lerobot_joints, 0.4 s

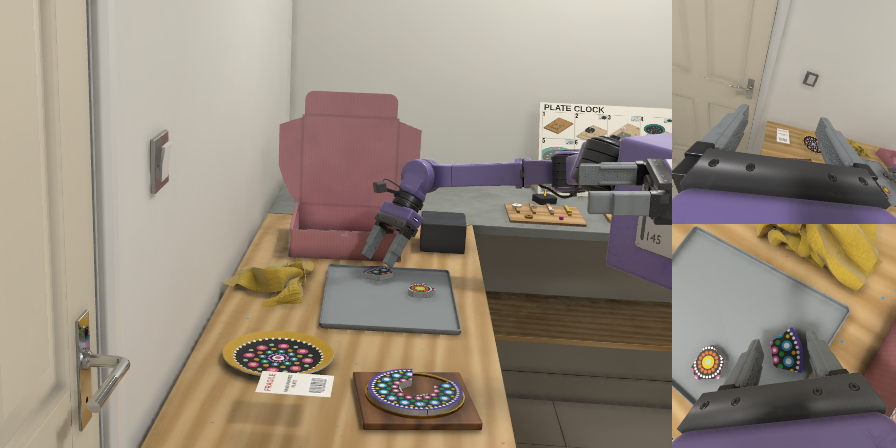R joints 111 132 68 88 85 73 -78, 267 -699 54, 57 8 -82, 15 -99 0, 61. L joints 142 78 58 130 60 20 46, 528 159 440, 78 -62 -7, -61 -78 12, 94. Torso joints 726. Camera 1474 1046 742, -51 -81 -28, -85 52 4
{"right_j1.pos": 111.5, "right_j2.pos": 131.9, "right_j3.pos": 67.7, "right_j4.pos": 88.2, "right_j5.pos": 84.9, "right_j6.pos": 73.2, "right_j7.pos": -77.9, "right_grip.pos": 65, "left_j1.pos": 142.2, "left_j2.pos": 78.3, "left_j3.pos": 57.5, "left_j4.pos": 130.1, "left_j5.pos": 59.7, "left_j6.pos": 19.8, "left_j7.pos": 46.2, "left_grip.pos": 100, "t1.pos": 725.7}

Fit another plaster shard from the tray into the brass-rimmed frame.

{"right_j1.pos": 112.8, "right_j2.pos": 131.7, "right_j3.pos": 65.4, "right_j4.pos": 86.7, "right_j5.pos": 85.3, "right_j6.pos": 72.1, "right_j7.pos": -79.4, "right_grip.pos": 65, "left_j1.pos": 142.1, "left_j2.pos": 78.2, "left_j3.pos": 57.5, "left_j4.pos": 130.1, "left_j5.pos": 59.6, "left_j6.pos": 19.8, "left_j7.pos": 46.3, "left_grip.pos": 100, "t1.pos": 725.7}
